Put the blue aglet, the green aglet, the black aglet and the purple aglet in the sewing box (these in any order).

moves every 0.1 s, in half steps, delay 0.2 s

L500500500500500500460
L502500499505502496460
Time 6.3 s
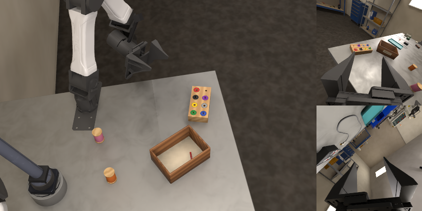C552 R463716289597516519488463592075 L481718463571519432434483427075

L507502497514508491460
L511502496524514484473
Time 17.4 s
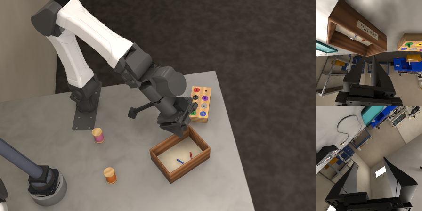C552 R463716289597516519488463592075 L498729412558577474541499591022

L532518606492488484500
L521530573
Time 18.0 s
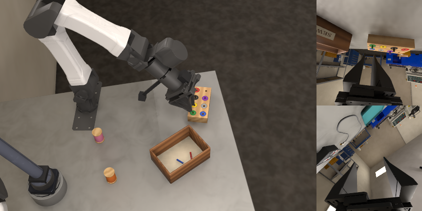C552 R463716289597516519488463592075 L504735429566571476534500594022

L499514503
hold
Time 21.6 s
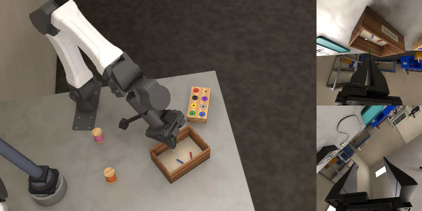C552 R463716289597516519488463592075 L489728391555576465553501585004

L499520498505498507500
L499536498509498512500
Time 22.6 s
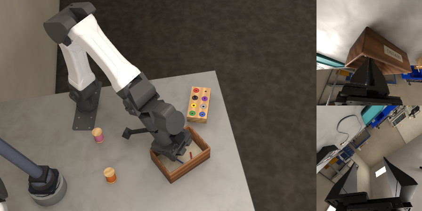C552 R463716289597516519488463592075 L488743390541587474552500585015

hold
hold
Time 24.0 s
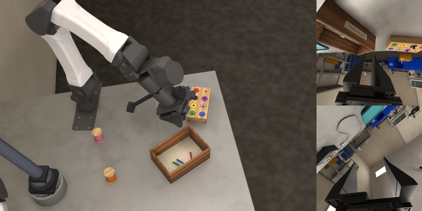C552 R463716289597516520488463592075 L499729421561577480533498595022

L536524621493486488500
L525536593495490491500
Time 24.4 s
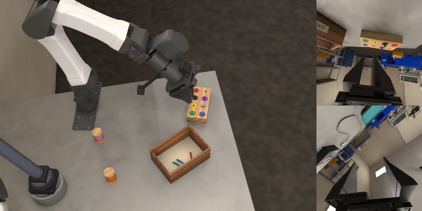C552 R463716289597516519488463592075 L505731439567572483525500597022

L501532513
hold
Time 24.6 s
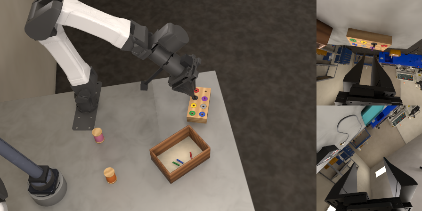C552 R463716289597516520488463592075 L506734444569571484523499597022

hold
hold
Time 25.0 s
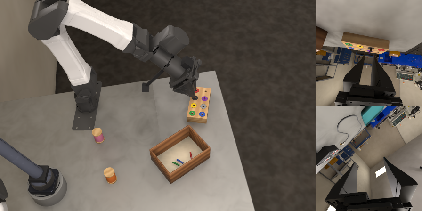C552 R463716289597516519488463592075 L506736444569571484523499597022

L504530500
L504522500
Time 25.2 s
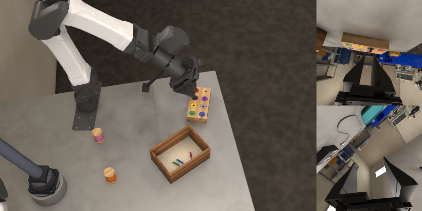C552 R463716289597516519488463592075 L507738445569571484523500597022

hold
hold
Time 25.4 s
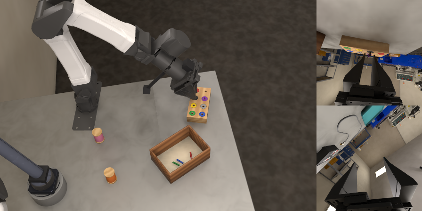C552 R463716289597516519488463592075 L507739445569571484523500597022

hold
L498508501498500501478
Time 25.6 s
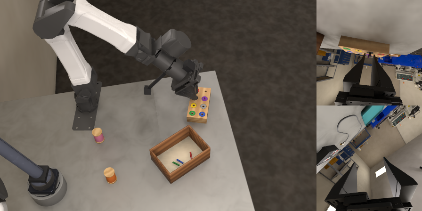C552 R463716289597516519488463592075 L508739445569571484523500597022

hold
hold
hold
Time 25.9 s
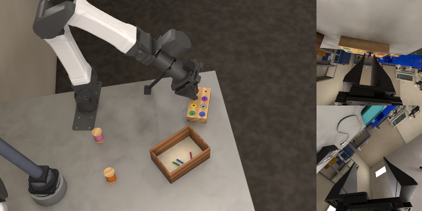C552 R463716289597516519488463592075 L508739445569570484523500597009

hold
hold
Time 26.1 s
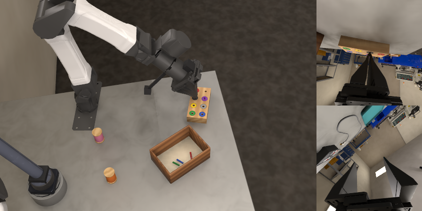C552 R463716289597516519488463592075 L508739445569570484523500597004

L502488499500500500500
L504468499499500498500
L504446500
L505430496500502496500
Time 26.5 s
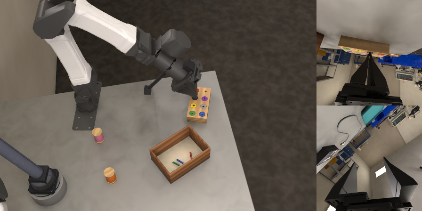C552 R463716289597516519488463592075 L508739444569571484523500597004

L494424462501508497500
L478432425502516499500
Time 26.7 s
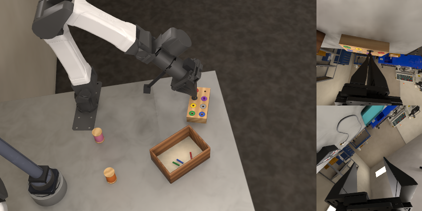C552 R463716289597516519488463592075 L507735444568571484523500597004

L462452390501526502500
L453470377501530504500
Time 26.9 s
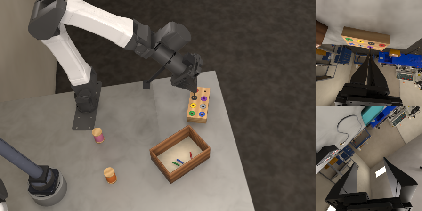C552 R463716289597516519488463592075 L507730442568571483525499597004

L450486376502532506500
L452492373503532507500
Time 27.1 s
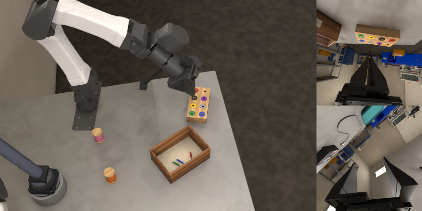C552 R463716289597516519488463592075 L502726429565572476535500594004

L453490372502532506500
L455488372501532504500
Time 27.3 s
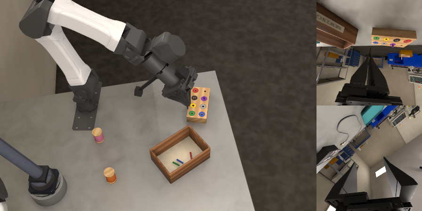C552 R463716289597516519488463592075 L498726418561574470544500590004

L454496374501530504500
L455506382502528506500
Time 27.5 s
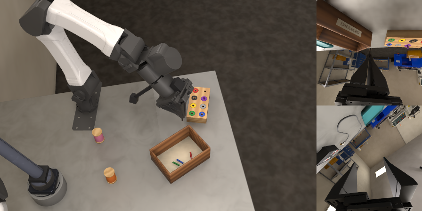C552 R463716289597516519488463592075 L494725408557574465552500585004

L459520411504520505500
L469528441504512505500
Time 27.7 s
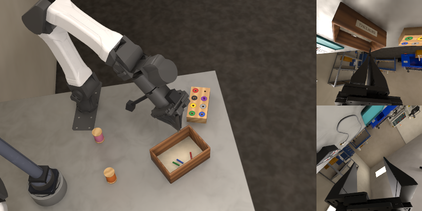C552 R463716289597516519488463592075 L490725397553575460560501580004

L481522467
L492514479
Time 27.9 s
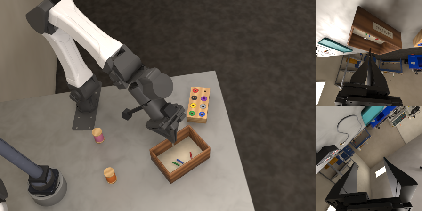C552 R463716289597516519488463592075 L487728392549577459563501577004

hold
hold
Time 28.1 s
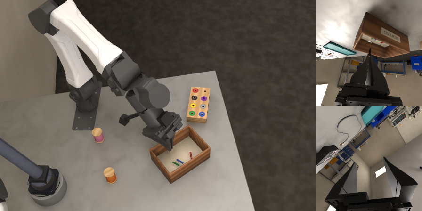C552 R463716289597516519488463592075 L486728390549576458564501577004

hold
L499512498503504503500
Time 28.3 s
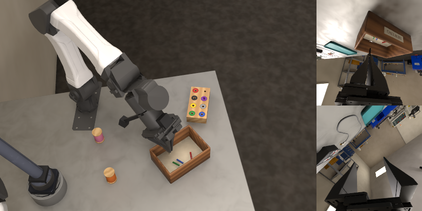C552 R463716289597516519488463592075 L486728389549576458564501577004

L500516496506510504500
L500526496509518507500
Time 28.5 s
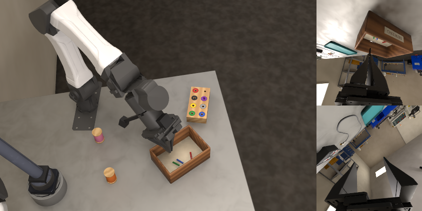C552 R463716289597516520488463592075 L486728389549576458564501576004

L500530494512524508500
L502532493512528508500
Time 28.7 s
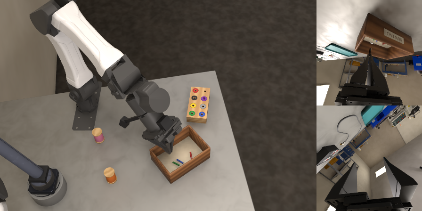C552 R463716289597516519488463592075 L486731389546578458568500574004

L504534494512528510500
L505536496511528511500
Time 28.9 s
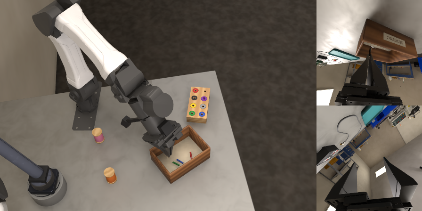C552 R463716289597516519488463592075 L486734389539582457575499566004

L503536497511526511500
L499532498510524509500
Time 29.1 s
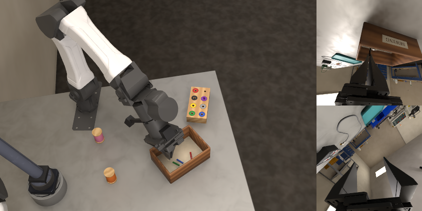C552 R463716289597516519488463592075 L486737388534583457579499562004

L499526498509520507500
L502518499507512506500
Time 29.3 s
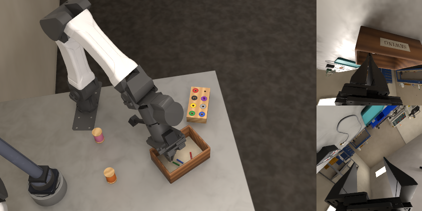C552 R463716289597516519488463592075 L485740388528586457584500555004

L504510499504508505511
hold
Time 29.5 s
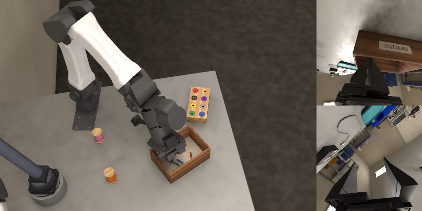C552 R463716289597516519488463592075 L485742388526587458586500552004

L502504499501502502500
hold
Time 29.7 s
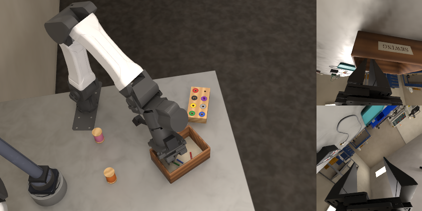C552 R463716289597516519488463592075 L486742388525587458586500551015

hold
hold
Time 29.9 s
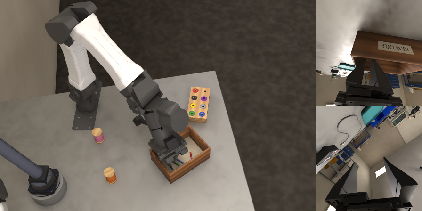C552 R463716289597516519488463592075 L486742388525587458586500551015

L503482501497494499500
L508458503496484495500
L514430514492472490500
L521412526490462485500
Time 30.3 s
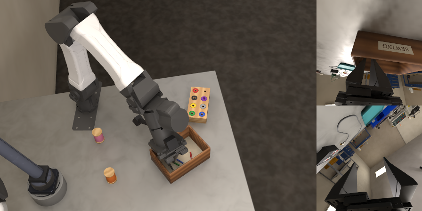C552 R463716289597516519488463592075 L485741388526587459585500553015

L533426552487456483500
L543452580488454485507
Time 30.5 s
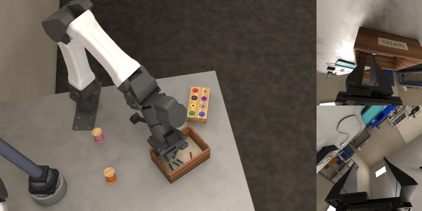C552 R463716289597516519488463592075 L487733391535585460577498564015

L552482609491456486500
L554498625493460488500
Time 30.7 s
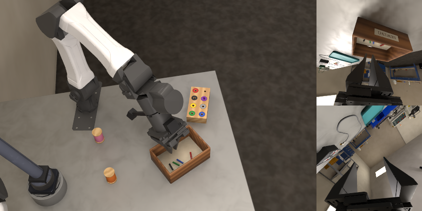C552 R463716289597516519488463592075 L492728397544581462568497573022

L556502631493460488500
L559502632491460486500
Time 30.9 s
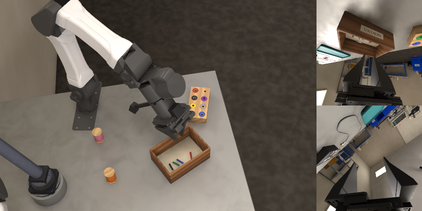C552 R463716289597516519488463592075 L495729405549580465561497579022

L559504632491460488500
L558510630489460489500
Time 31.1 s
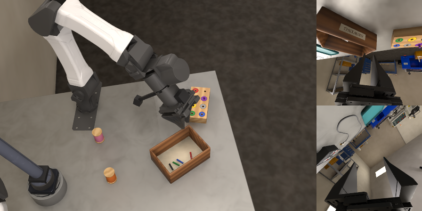C552 R463716289597516519488463592075 L502729419558577471548497588022

L555516622489462489500
L550526609492466490500
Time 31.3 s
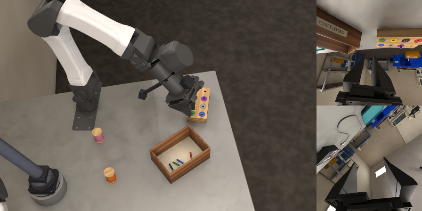C552 R463716289597516519488463592075 L505729427562575475540498592022

L534540579494476496500
L519546549496486500500
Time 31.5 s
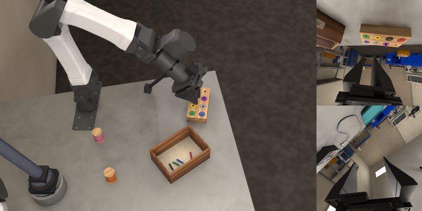C552 R463716289597516519488463592075 L511731439568571481528499596022

L507540523
L503528507498498501500
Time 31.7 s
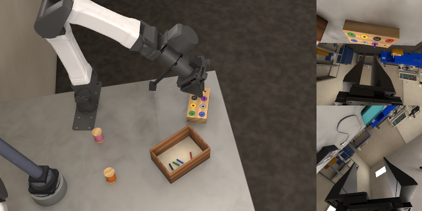C552 R463716289597516520488463592075 L513734443569570483524500597022

L501518502
hold
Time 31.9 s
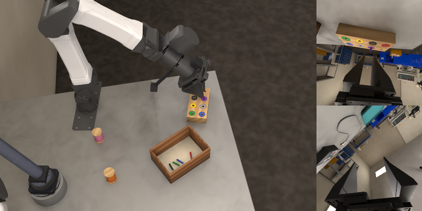C552 R463716289597516519488463592075 L513736443569570483524500597022

hold
hold
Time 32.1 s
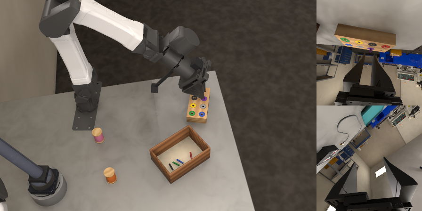C552 R463716289597516519488463592075 L513736443569570483524500597022

L500518500
L504528499
L504528499
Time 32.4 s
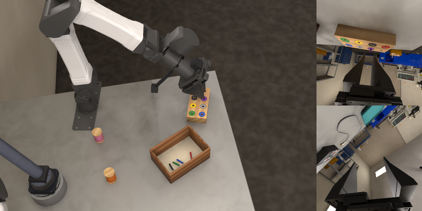C552 R463716289597516519488463592075 L513736443569570483524500597022

L504522500
hold
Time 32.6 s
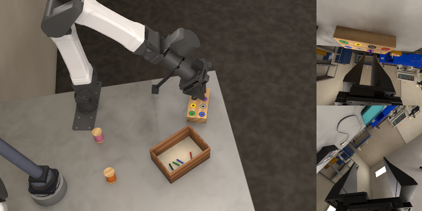C552 R463716289597516519488463592075 L514739443569570483524500597022

hold
hold
